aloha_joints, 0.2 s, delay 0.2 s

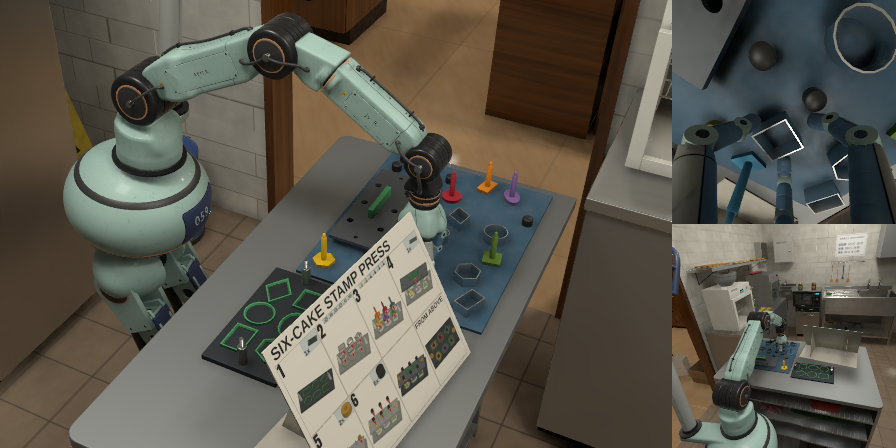R joints 9 49 67 1 57 -9, 619 -104 31, 1 0 -100, 100 -1 1, 61, tips 0 -38 146, 33 19 147, -33 20 147. Torso joints 303. Base. Camera 869 -1511 1211, -23 76 -61, 95 30 2
[0.163, 0.860, 1.173, 0.016, 0.999, -0.163, 0.43, 0.000, -0.038, 0.146, 0.033, 0.019, 0.147, -0.033, 0.020, 0.147, 0.303, 0.000, 0.000, 0.000]

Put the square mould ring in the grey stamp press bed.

[0.163, 0.861, 1.174, 0.015, 0.997, -0.163, 0.27, 0.000, -0.027, 0.146, 0.022, 0.013, 0.147, -0.023, 0.014, 0.147, 0.303, 0.000, 0.000, 0.000]
